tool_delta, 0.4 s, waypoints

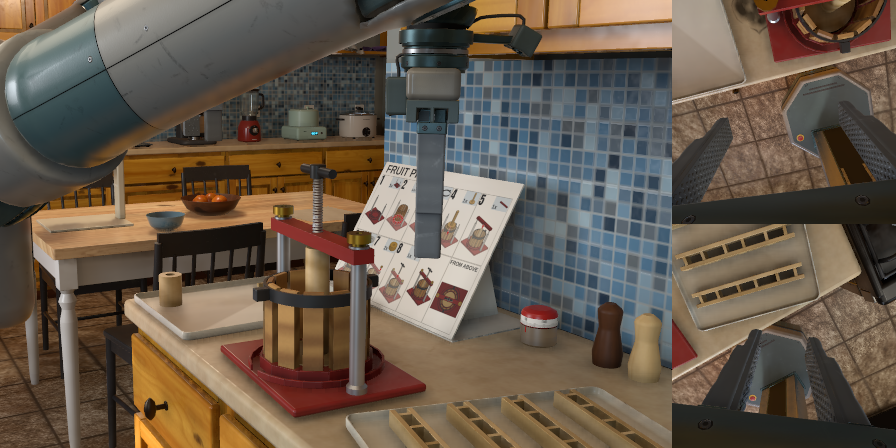R 93 156 768, -1 100 0, -13 0 -99, 44. L -201 79 1202, 1 100 0, 43 0 -90, 108. Base. Camera 443, 0 18 98, 100 -1 0

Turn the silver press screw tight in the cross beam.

R499500500 L460466506500499500500 B500500500
